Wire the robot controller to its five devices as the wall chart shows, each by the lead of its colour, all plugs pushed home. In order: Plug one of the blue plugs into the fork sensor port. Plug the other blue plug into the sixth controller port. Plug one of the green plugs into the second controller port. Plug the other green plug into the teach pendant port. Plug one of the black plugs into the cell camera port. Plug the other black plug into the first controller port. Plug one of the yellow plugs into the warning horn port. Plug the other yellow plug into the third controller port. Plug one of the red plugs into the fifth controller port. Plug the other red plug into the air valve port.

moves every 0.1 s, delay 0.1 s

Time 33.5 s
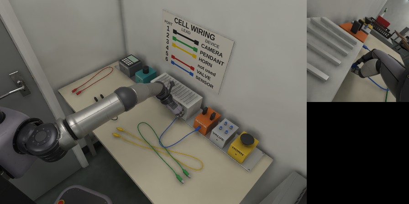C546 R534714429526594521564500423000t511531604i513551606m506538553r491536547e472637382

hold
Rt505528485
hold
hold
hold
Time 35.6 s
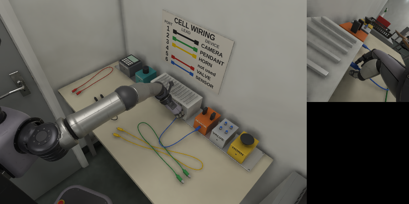C546 R533714429526594522565500424012t512522604i513557605m505537561r492534555e473635381

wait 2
R495490496i500499500m500500501
R490480491
R482468482
R476463473500502500500
R477467462501512499500
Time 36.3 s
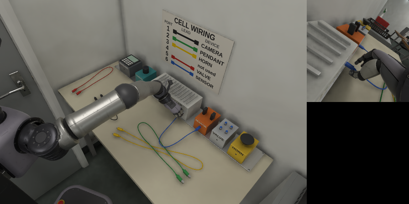C546 R529705425526594522565500424012t512522604i513556605m505537562r492534555e475624375

R482476455502523498500
R489487453502532496500
R493494454501535496500
R496498456500537496500
R497499457500537496500
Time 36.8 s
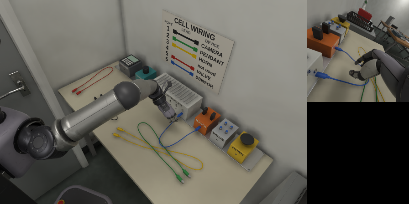C546 R524699407536592513534500406012t512522604i513556605m505537562r492534555e478617366

R499500457500537495500
R500501458500536495500
R501503458499536495500
R501504459499536496500t500502500i500498500
R502506458498536496500t501506499i501493499
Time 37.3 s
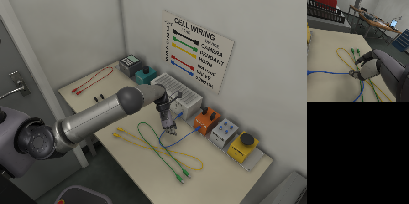C546 R524700389544589492481500402012t512522604i513556605m505537562r492534555e480621362

R502507459498536496500t500502500i500498500
R504509458497536496500t501507499i501492498m500500499
R504513459497535496500t500499501i499502501m501500500
R506519461497531497500m500500501
R507524465497526497500i499505501m500500501
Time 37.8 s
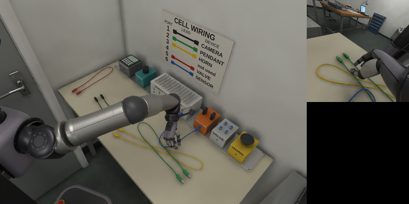C546 R526704370538586466434500425004t513527604i513551605m505537562r492534555e484628358

R506526473498517498500i500502500
R505524481
R503518490
R502512495
hold
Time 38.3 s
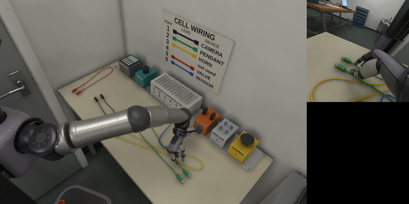C546 R529714360532585458420500439008t513525605i513554606m505537563r492534555e485637358

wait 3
R499499499
hold
hold
R502501495
R506503491500501500500
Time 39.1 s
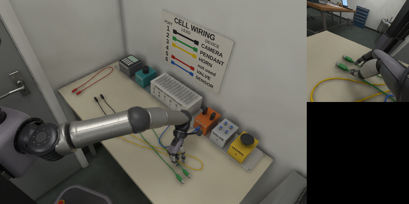C546 R529715360532585458421500439008t513525605i513554606m505537563r492534555e485637358

R509508486
R510512485
R509515487
R506516490
R503514494
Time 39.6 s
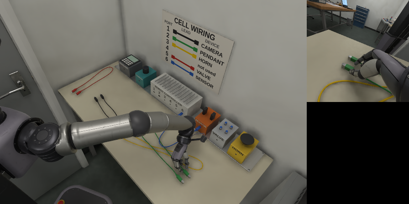C546 R533722354531585457420499440008t513525605i513554606m505537563r492534555e485643358

R501511497
hold
R499502500
Rt499499500
hold
hold
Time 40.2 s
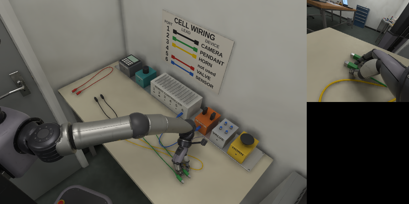C546 R534724354532585458420500440008t514525605i513554606m505537563r492534555e484646359

Rt499505500i500494500
hold
Rt499506500i501494500
Rt499506500i501494500
Rt500509497i502490497m500500499
Rt501517493i503482492m500500497r500500498
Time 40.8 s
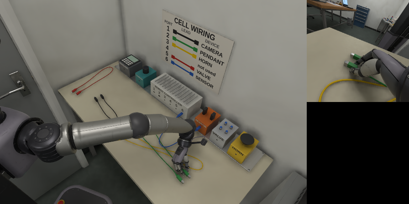C546 R534724354532585458420500440001t514529605i514549606m505537562r492534555e484646359

Rt502524488i505475487
Ri504477488m500500497r500500497
Rt502526489i505477489m500500497
Rt502525490r500500498
Rm500500497r500500498
hold
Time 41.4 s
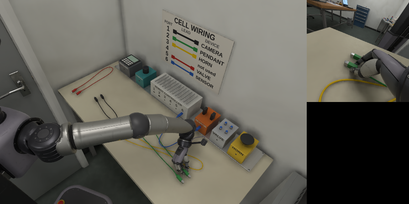C546 R534724354532585458420500440000t514529605i513548606m505537557r492534551e484646359

Rt502525489i505476488m500500497r500500498
hold
R498499499m500500498r500501498
R496493497
R492485495m500501498r500501498
R485474497502498498500t500518493i503482493
R476466500503496496500t500512496i502488496r500501499
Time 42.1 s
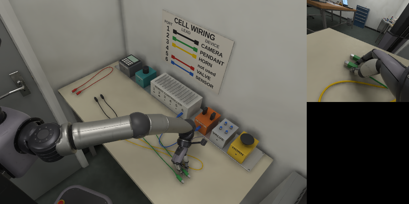C546 R532720353532585458420500439001t514530605i514548606m505538553r492535548e485640355

R470466511507489492500r500501499
R466470523511483488500t503514495i500484493
R466478534516478485500t504518493i503481492e495467459
R467484541518476485500t504520492i503479491e494476469
R470489544520475486500t504523490i505478489
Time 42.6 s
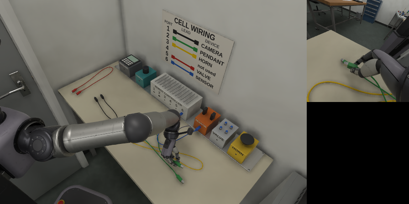C546 R520708363554582483439524424001t513529605i513548606m505538553r492536547e485623338

R473492545520475488500t503525489i505476488
R474494546522475489500
R475496546522475491500
R476498547523474492500
R478499548524474494500
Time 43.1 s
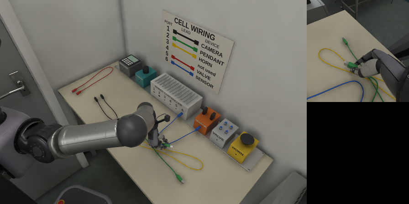C546 R510706384565570530475556421001t513530605i513548606m505538553r492536547e483618333

R479500549525474496500e499497497
R480500549525475498500e499496501
R480501549524475500500e501503500
R481502550524474501500
R482504550524474503500
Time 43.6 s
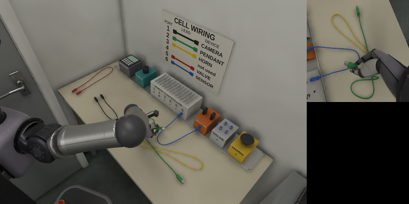C546 R502705404550552569501580440001t513530605i513548606m505538553r492536547e483619333

R484505551525474505500
R485506552524475507500
R487506553524475508500
R490507553523475509500
R492509554522475510500
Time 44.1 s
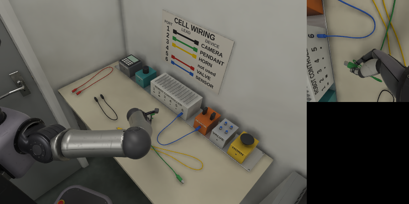C546 R494707427515525596510596474001t513530605i513548606m505538553r492536547e486631333

R495513553519477511500
R497517550515480511500
R501519540510486508500
R505518530506492504500
R506514519
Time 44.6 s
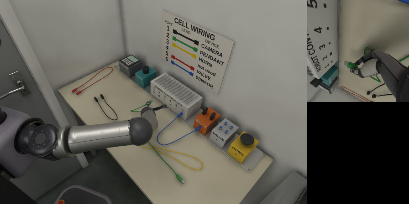C546 R491712448484502599500600498001t513530605i513548606m505538553r492536547e486639351

R506509510
R503504505t502523490i505477489
Rt501517494i503483493
Rt500512496i502488495
hold
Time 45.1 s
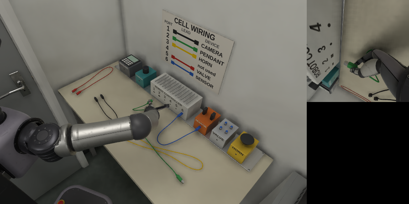C546 R493715452483500599500600500001t513529605i513548606m505538553r492536547e486641355

hold
hold
hold
R505499504498500501500
R510499508496500502500
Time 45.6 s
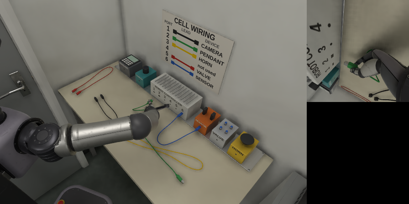C546 R493716452483500599499600499001t513529605i513549606m505538553r492536547e485641356

R514498512496499502500
R513498512
R510498510499500501500t501514495i502485495
R507498507t501513496i502487496
hold
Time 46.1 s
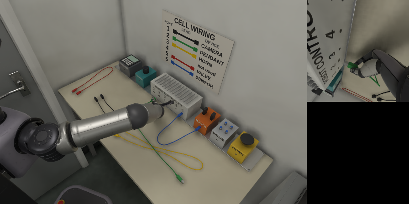C546 R499715456483504598497600496001t513530605i513549606m505538553r492536547e483639364

hold
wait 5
R501499501499500500500
R502498502
R502498503499500500500
R502498503
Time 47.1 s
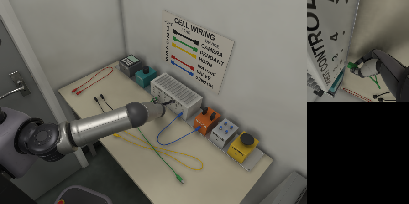C546 R500715457483505598497600495001t513530605i513549606m505538553r492536547e482639366

R502499502
R502500502
R503499503
R503499504
R504499504
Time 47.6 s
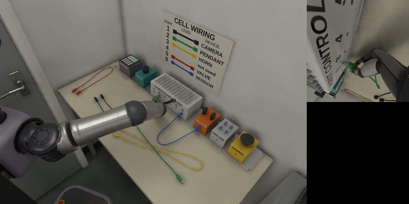C546 R501715459483505598497600495001t513530605i513549606m505538553r492536547e481639368

R504499504
hold
hold
Rt502515495i503483494
Rt503517494i504481493
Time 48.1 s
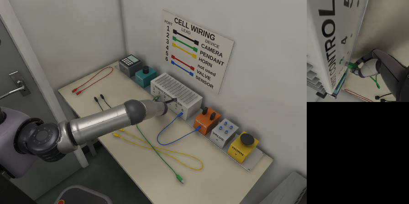C546 R502715460483505598497600495001t511530605i513549606m505538553r492536547e481640369

Rt503519493i504479491
Rt504522491i505476489
R501498502t505530486i507469483
R502498503t505531485i507468482
R504497505t505531484
R505497506
R505496506
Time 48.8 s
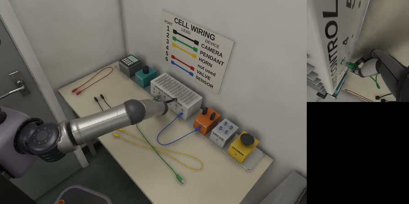C546 R503715460483505598496600494000t510531604i513549606m505538553r492536547e480640370

R506496507
R507496508
R507496508
R507496508
R505497507
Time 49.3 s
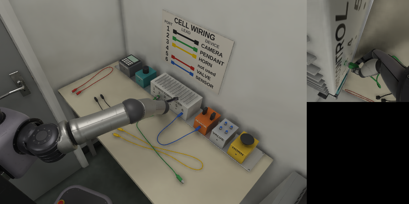C546 R504715461482505598496600494000t510532604i513549606m505538553r492536547e479641372

hold
hold
R504497506
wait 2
R502497504
R500497502
R499498500
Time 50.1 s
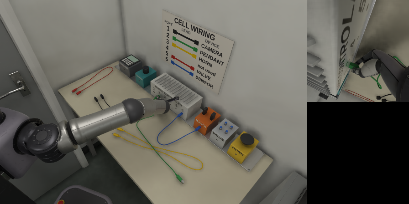C546 R505715461482505598496600494000t509532604i513550606m505538553r492536547e479641372

R498498499t505523490i505474488
R498498500t501508497i501491497
R498498500t499500500i500501500
Rt499498500i500502500
Rt499497500i500503500
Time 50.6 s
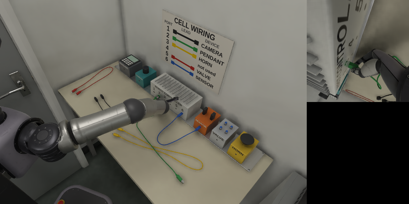C546 R504715461483505598496600494002t510530604i513552607m505538553r492536547e480640371

Rt499496499i499503499
Rt501492500i499507499m500498503r500499504
Rt502494500i500504499m500497505r500498505
Rm500500505r500498507
Rt502499500i500499499m500500503
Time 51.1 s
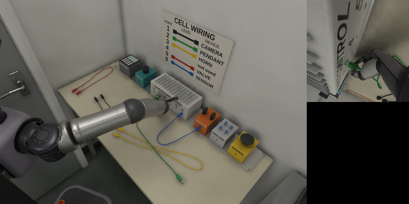C546 R504715461483505598497600495011t511523604i512558606m505536556r492534551e480640371

Ri500499500m500500502r500500503
Ri500499500m500500502r500500502
hold
Rm500500502
Rm500500502
hold
Rm500500502
R500498495
R501498487m500501501
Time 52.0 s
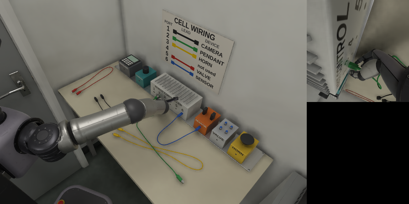C546 R504715461483505598497600495011t512522604i513557605m506536562r492534555e480640371

R500492478497500497500
R496484471492499491500
R491471467490499488500
R486461465491499487500
R489460460492500487500
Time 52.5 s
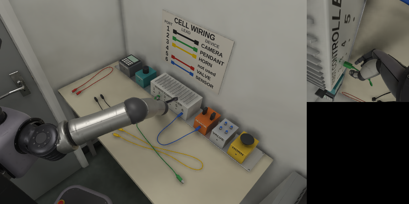C546 R502707450483516597508599486012t512522604i513557605m506537562r492534555e482626361

R498468451491500488500
R507477443490500488500
R513484438489499488500
R514486437488499488500
R514487436487500489500
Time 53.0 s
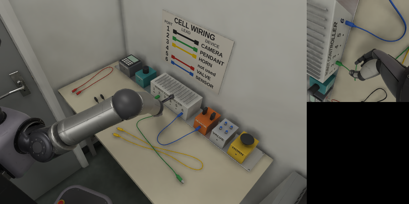C546 R504698429487530595523594474012t512522604i513557605m506537562r492534555e477607349

R510487442489500490500
R505488452491500492500
R501491467
R500494483
R500497494
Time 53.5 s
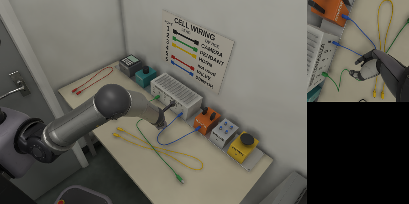C546 R507694407491543590534586462012t512522604i513557605m506537562r492534555e471597342

hold
hold
hold
R502500500500502499500
R508503501500507499500
R518508501501514498500
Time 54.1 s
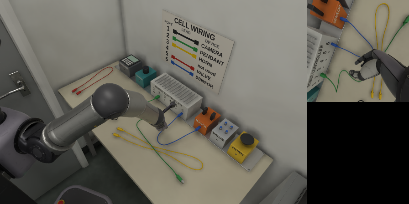C546 R509694407493543590534586461012t512522604i513557605m506537562r492534555e471597342

R529514500501522498500
R540520495501531497500
R549525487500540495500
R554531474499549494500e516528519
R554537457497556492500e518535516
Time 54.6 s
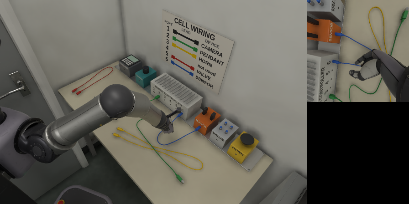C546 R525701405530542586520585451012t512522604i513557605m506537562r492534555e476605349

R550540437494562491500e518539515
R541536422488562490500e515539515
R529524417481556490500e510532514
R515511423474545495500e506525513
R503499435470535502500e503518513
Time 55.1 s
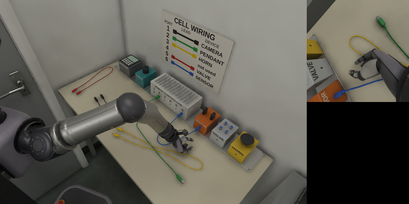C546 R546716372588542520480574436012t512522604i513557605m506537562r492534555e482619355

R491493447470528511500e501513513
R481492459472523518500e499509513
R473494471477520524500e499509513
R467495481482518528500e499509512
R464497490488517530500e499509510
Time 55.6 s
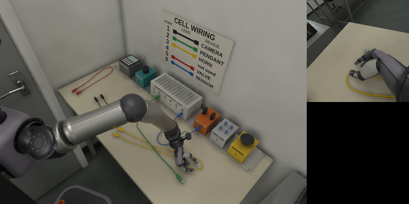C546 R540715354577558475445540427012t512522604i513557605m506537562r492534555e482623360

R463498497493515530500e499508509
R466499503497512528500e499507508
R470499507500509525500e499506507
R475499508501507520500e499505505
R482499507502505515500e500505503
